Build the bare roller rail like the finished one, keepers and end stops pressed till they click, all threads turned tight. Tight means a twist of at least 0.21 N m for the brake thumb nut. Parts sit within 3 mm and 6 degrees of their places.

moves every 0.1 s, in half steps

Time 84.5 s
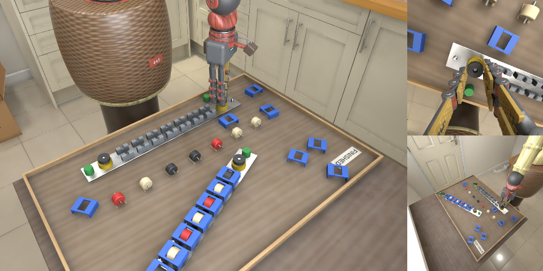C542 R512634442500600500457500410028e478470471

R504496495498434499500
R504496497498406499500
R498498499500388500500
R497498501500382500500
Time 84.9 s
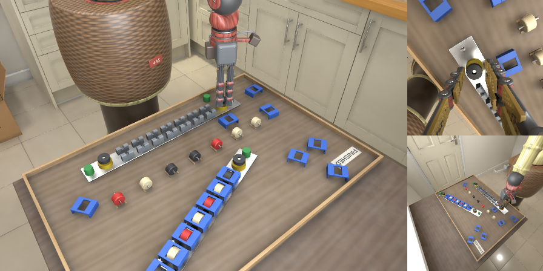C542 R513634441500600500517500402036e479470471

R497496501500382500500
R496496500500380500500
R496498498501380498500
R498498499503382499500
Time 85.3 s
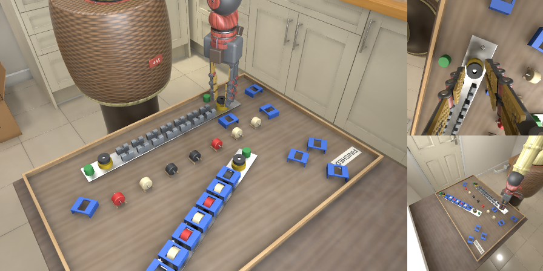C542 R513634441500600500592500462036e479470471

R498496499500382500500
R498496499500380500500
R497498501500380500500
R497498501500380500500
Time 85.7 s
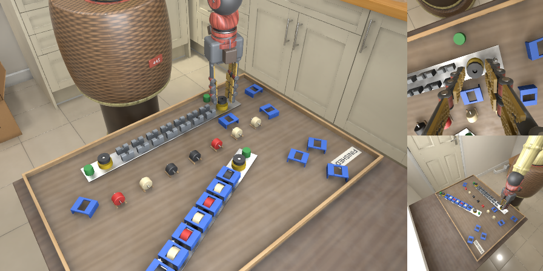C542 R513634441500600500587500549036e479470471

R497498501500380500500
R498496499500380500500
R498496499500380500500
R497498501501382498500
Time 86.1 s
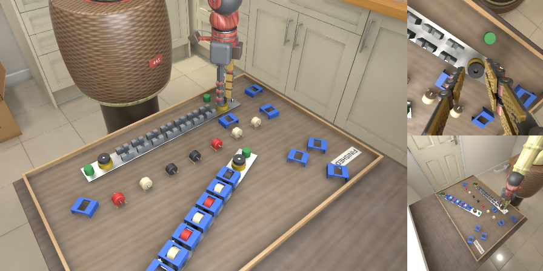C542 R513634441500600499527501596036e479470471

R497498501501382498500
R498496499500380500500
R498496499500380500500
R497498501500380500500
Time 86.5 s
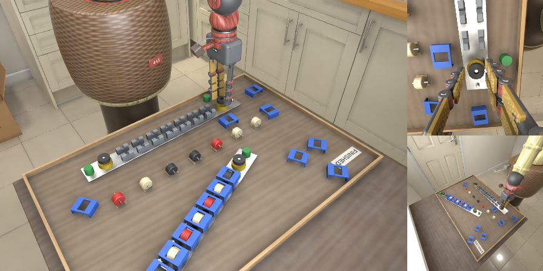C542 R513634441500600500433500575036e479470471

R497498501500380500500
R497496501500380500500
R497496501500386500482
R497498501501414498500
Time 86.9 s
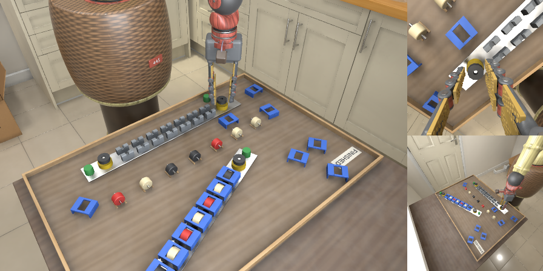C542 R513634442500600500400500499036e479470471

R498498499501446498500
R498498499500474500500
R498496499500498500500
R497496501500534500500
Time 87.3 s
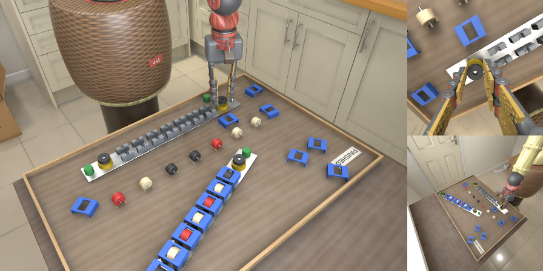C542 R513634441500600500401500486029e479470471

R500496500500566500500
R500496500500594500500
R500496500498612499500
R500496500498618499500
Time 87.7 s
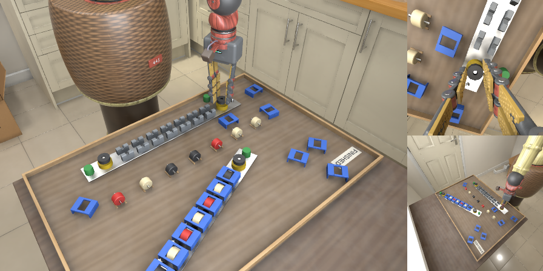C542 R513634441500600500416500555028e479470471

R500496500500620500500
R500496500500620500500
R501496498500620500500
R501496498500620500500
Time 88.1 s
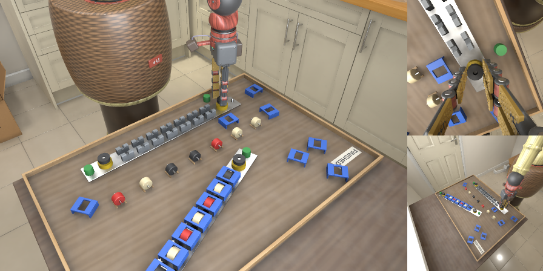C542 R513634442500600500490500600028e479470471

R501496498498622499500
R501496498498620499500
R501496498498620499500
R501496498498620499500
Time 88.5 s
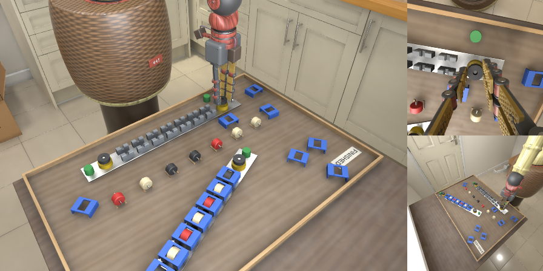C542 R513634442500600500571500570028e479470471

R499496497498620499500
R499496497497620501500
R499496497497620501500
R499496497499620502500
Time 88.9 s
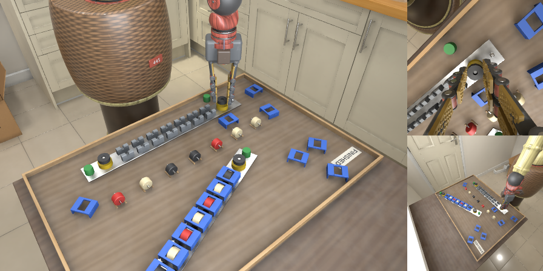C542 R513634442500600500599500488028e479470471

R497496496500622500500
R496496498498620499500
R496496498497620501500
R496496498499620502500
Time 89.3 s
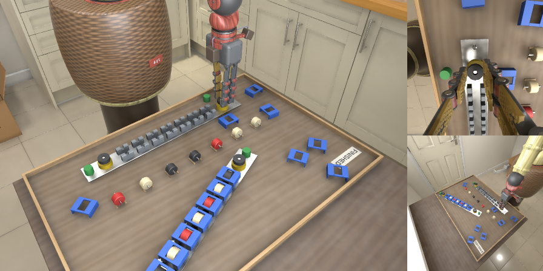C542 R514634442500600500553500415028e479470471

R496496500500620500500
R496496500500620500500
R496496500500614500500
R496496500499586502500
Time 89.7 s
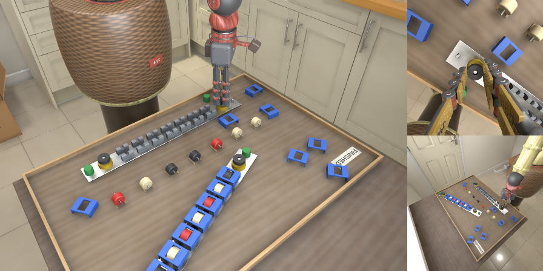C542 R514634441501600500471500404028e479470471

R496496500499554502500
R496496500500526500500
hold
hold
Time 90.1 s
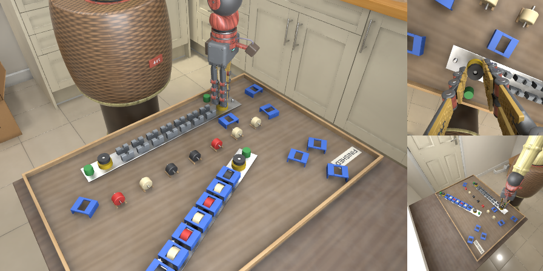C542 R514634441500600500455500411028e479470471

R495496502500506500510
R495496502500510500508
R496496500500508500500
R496496500500496500500
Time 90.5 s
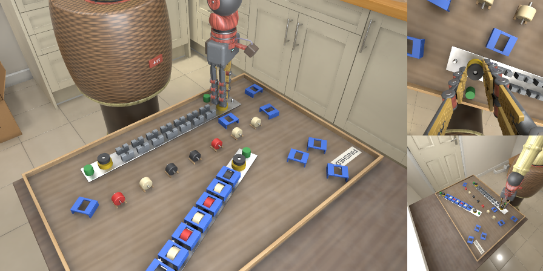C542 R513634441500600500450500413029e479470471

R497496501500466500500
R497496501500434500500
R498496499500406500500
R498496499500388500500
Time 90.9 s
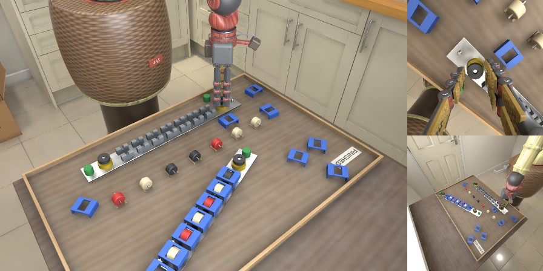C542 R513634441500600500503500400036e479470471

R498496499500382500500
R497498501500382500500
R497498501500380500500
R497498501502380501500
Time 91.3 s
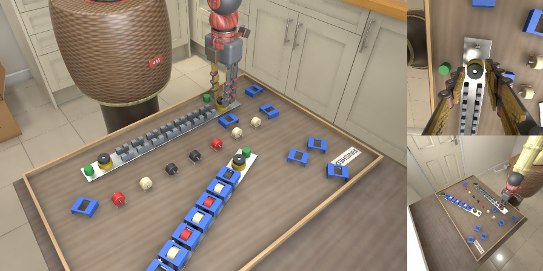C542 R513634442500600499580500440036e479470471

R498496499502380501500
R496496498501380498500
R496496500501382498500
R496498500500382500500
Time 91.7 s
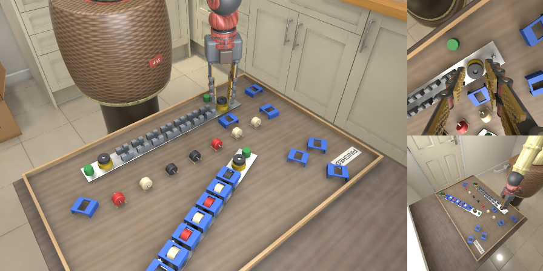C542 R513634441500600500597500524036e479470471

R498498499500380500500
R498498499500380500500
R498496499500380500500
R497496501500380500500
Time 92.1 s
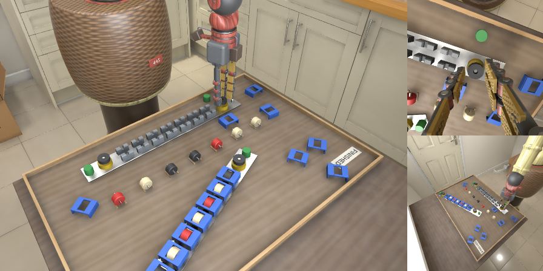C542 R513634441500600500541500591036e479470471

R497496501501380498500
R498498499501380498500
R498498499500382500500
R498498499500382500500
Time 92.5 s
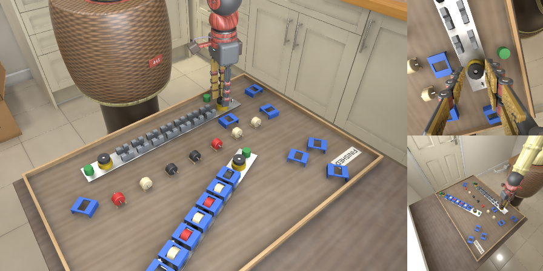C542 R513634441500600500455500589036e479470471

R499496502500380500500
R499496502500380500500
R497496501500380500500
R497498501501386498482
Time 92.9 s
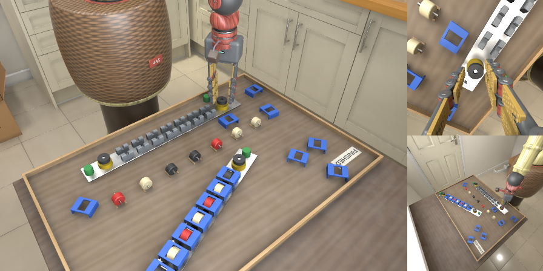C542 R513634441500600500402500520036e479470471

R497498501501414498500
R497498501500446500500
R498496499500474500500
R498496499500498500500
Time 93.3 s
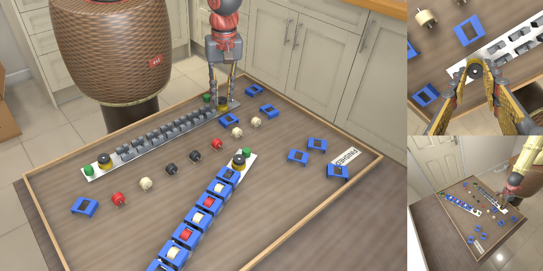C542 R513634442500600500401500485028e479470471

R498496499500532500500
R498496499500566500500
R498496499498594499500
R498496499498610499500
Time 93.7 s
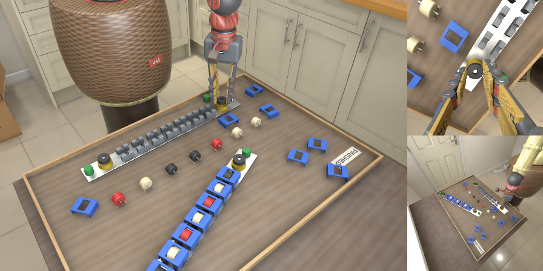C542 R513634442500600500408500538027e479470471

R498496499500616500500
R498496499500618500500
R498496499500618500500
R498496499500618500500
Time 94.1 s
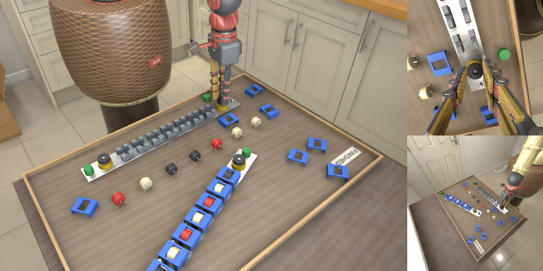C542 R513634441500600500471500596027e479470470

R498496499500618500500
R498496499500618500500
R498496499499618502500
R498496499499618502500
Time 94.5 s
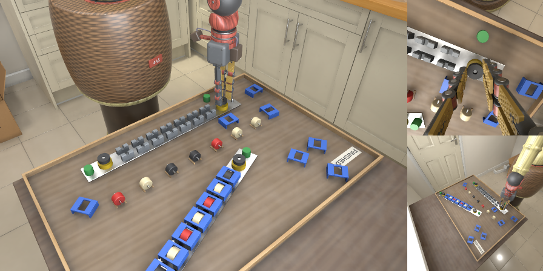C542 R513634442500600500546500589027e479470470

R498496499500618500500
R498496499498618499500
R498496499497616501500
R498496499499618502500
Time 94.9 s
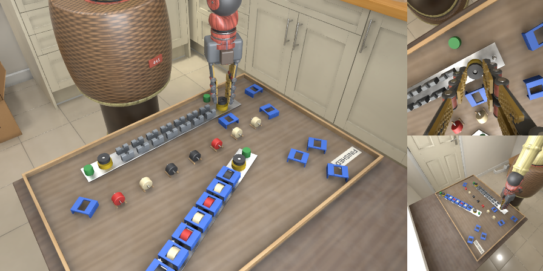C542 R513634442500600500599500510027e479470470

R498496499499618502500
R498496499499618502500
R497496501497618501500
R497496501497618501500
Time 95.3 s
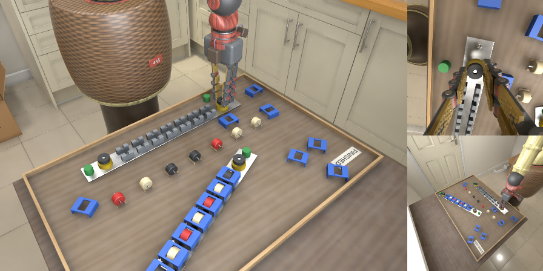C542 R513634442500600499571499429027e479470470

R497496501500618500500
R498496499500618500500
R498496499500618500500
R498496499500612500500
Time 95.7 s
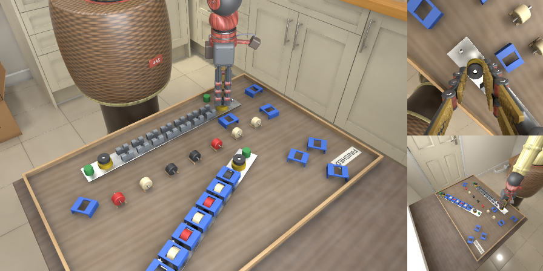C542 R513634442500600500501500400027e479470471

R498496499500586500500
R498496499500554500500
R498496499500526500500
hold
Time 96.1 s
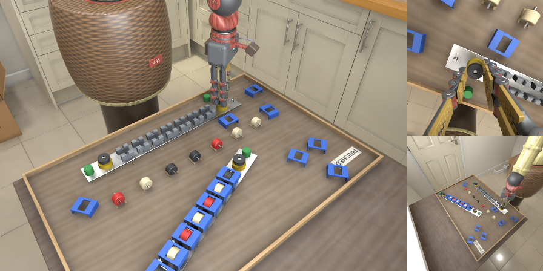C542 R513634442500600500457500410027e479470471

hold
R498496499500506500510
R498498499500510500508
R498498499500508500500
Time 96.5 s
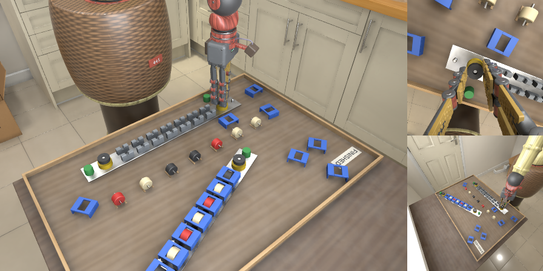C542 R513634442500600500453500412027e479470470

R498498499500498500500
R497496501500466500500
R496496503500434500500
R496496503500406500500
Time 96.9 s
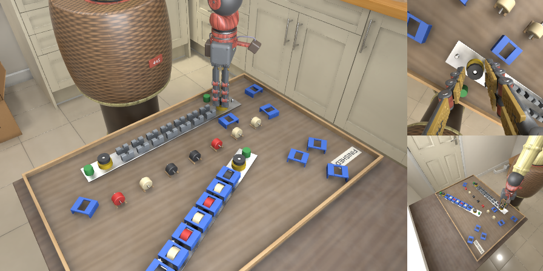C542 R513634441500600500484500401035e479470471

R496496500500390500500
R496496500500382500500
R497496501502380501500
R497498501502380501500
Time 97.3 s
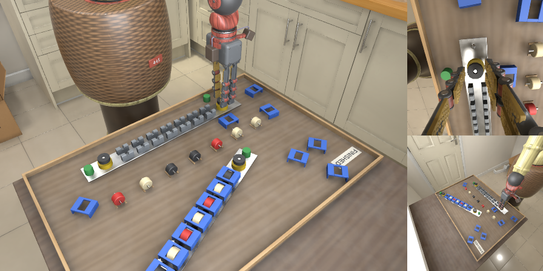C542 R513634442500600500566500425035e479470471

R498498499501380498500
R496498498501380498500
R496496498500382500500
R497496501500382500500
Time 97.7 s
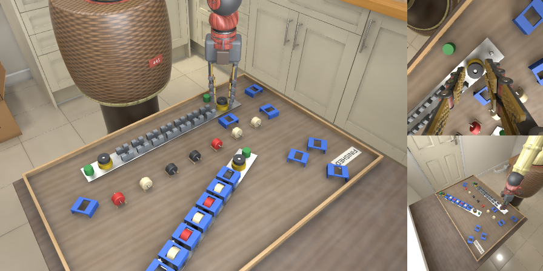C542 R513634441500600500600500505035e479470470

R497496501500380500500
R498498499500380500500
R498498499500380500500
R498498499502380501500
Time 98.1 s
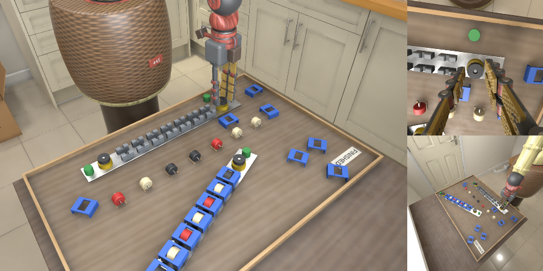C542 R513634441500600500558500581035e479470471

R497496501502380501500
R498496499501382498500
R498496499501382498500
R497498501500380500500
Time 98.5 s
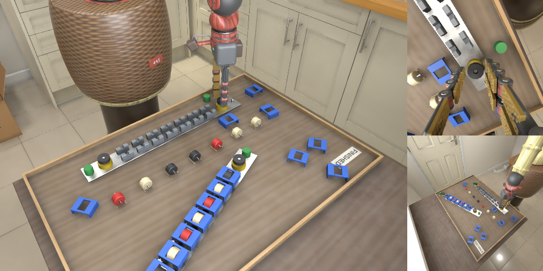C542 R513634441500600500473500596035e479470470

R497498501500380500500
R499498502501380498500
R498496499501380498500
R498496499500380500500
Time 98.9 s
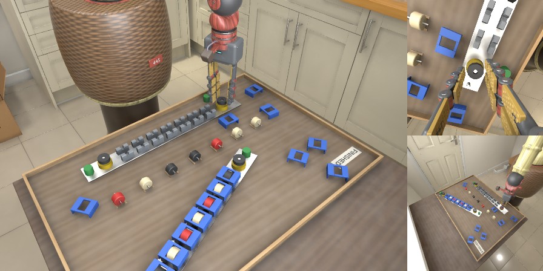C542 R513634441500600500408500539035e480470470

R497496501500386500482
R497498501501414498500
R497498501501446498500
R497496501500474500500
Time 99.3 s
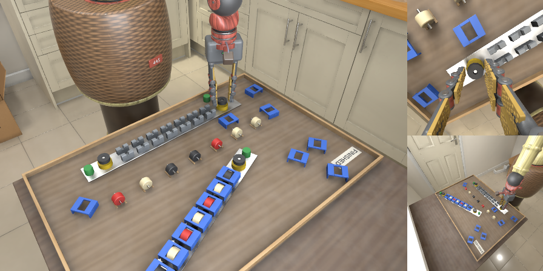C542 R513634441500600500401500484032e480470470

R497496501500498500500
R498496499498532499500
R498496499498566499500
R498496499500594500500
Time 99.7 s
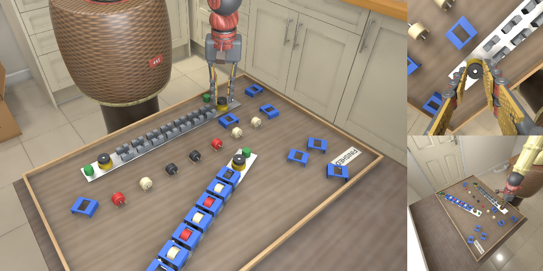C542 R513634442500600500401500516028e480470471

R498496499500610500500
R498496499500616500500
R498496499500618500500
R498496499500618500500
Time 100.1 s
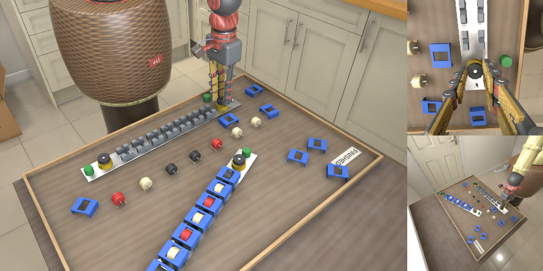C542 R513634441500600500449500586027e479470470

R498496499500618500500
R498496499500618500500
R498496499500618500500
R498496499500618500500
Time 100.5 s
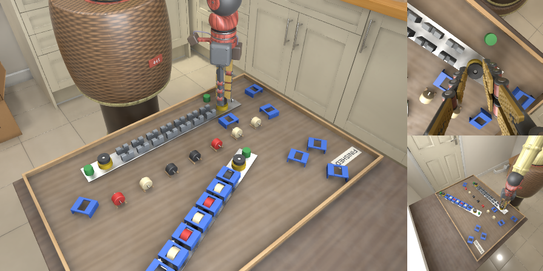C542 R513634441500600500534500594027e479470470

R498496499500620500500
R498496499499620502500
R498496499499618502500
R498496499500618500500
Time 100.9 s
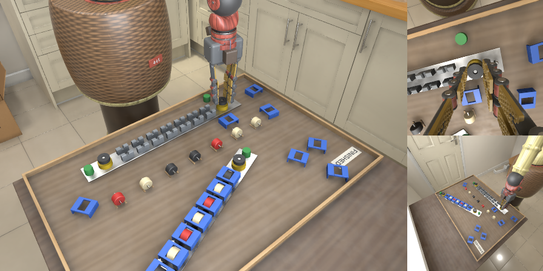C542 R513634441500600501595500533027e480470470

R498496499497618501500
R498496499497618501500
R498496499499618502500
R498496499500618500500
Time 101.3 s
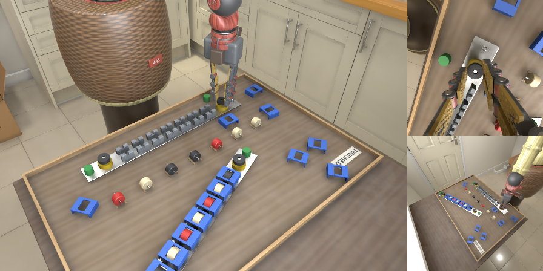C542 R513634442500600500585500447027e480470470

R498496499500618500500
R497496501500618500500
R497496501500618500500
R497496501499618502500
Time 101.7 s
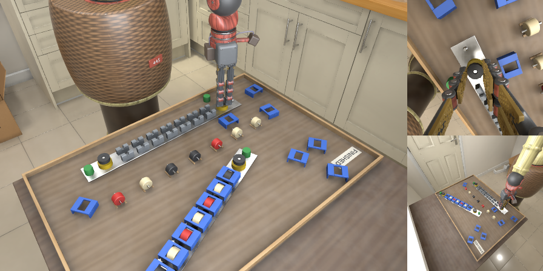C542 R513634442500600500513500401027e480470470

R497496501499614502500
R497496501500586500500
R497496501500554500500
R497496501500526500500
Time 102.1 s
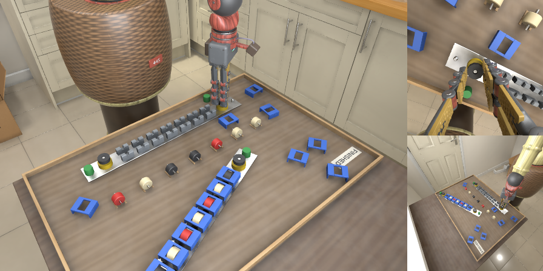C542 R513634442500600500459500409027e480470470

hold
hold
R497498501500506500510
R497498501500510500508
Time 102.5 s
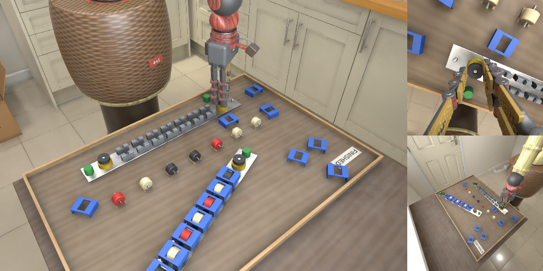C542 R513634442500600500455500411027e480470470

R497498501500508500500
R497498501500498500500
R497496501500466500500
R498494499500434500500
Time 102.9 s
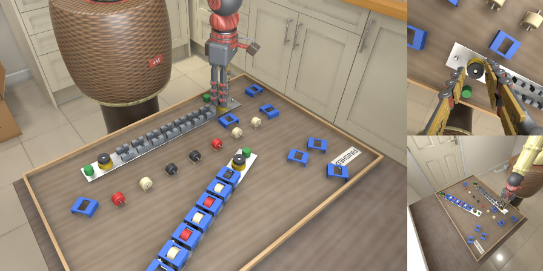C542 R513634442500600500469500405035e480470470

R498496499501406498500
R498496499501388498500
R496498500500382500500
R497496501500382500500
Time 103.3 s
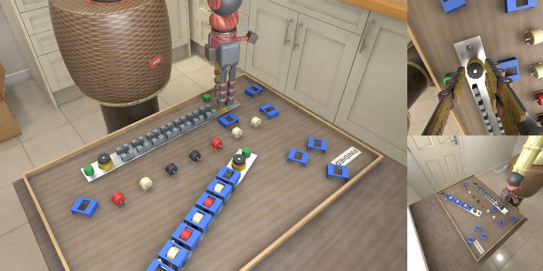C542 R513634442500600500548500413035e480470470

R497498501500380500500
R498496499501380498500
R496498498501380498500
R496496498500380500500
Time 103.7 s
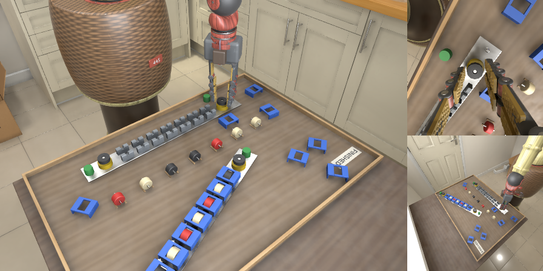C542 R513634441500600500599500484035e480470470

R497496501500382500500
R497496501500382500500
R498498499500380500500
R498498499500380500500
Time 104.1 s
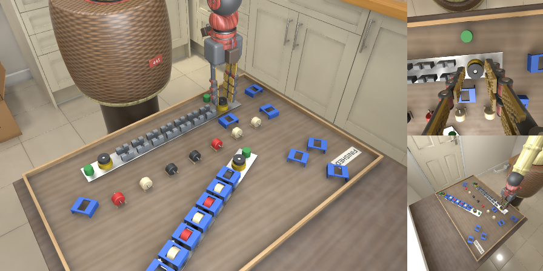C542 R513634441500600500574500567035e480470470

R498498499500380500500
R497496501500380500500
R497496501500380500500
R498496499500382500500
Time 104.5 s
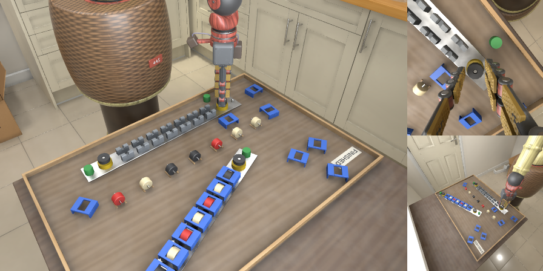C542 R513634441500600499494501600035e480470470

R498498499502382501500
R498498499502380501500
R497498501501380498500
R497496501501386498482
